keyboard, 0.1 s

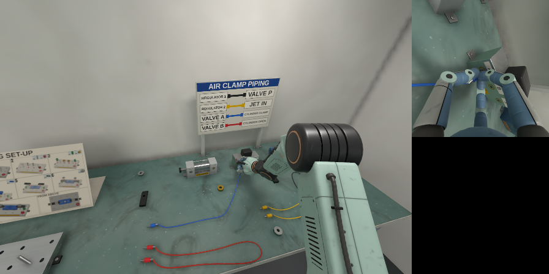R 200 620 650, -27 61 74, 71 -39 59, 1, tips 0 -10 145, 1 2 141, -10 8 146. Base. Head -13 33. Camera 1528, 0 55 83, 100 0 0

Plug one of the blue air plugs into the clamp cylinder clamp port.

> x1 thumb 0 -4 1 index 2 1 1 middle -4 3 2
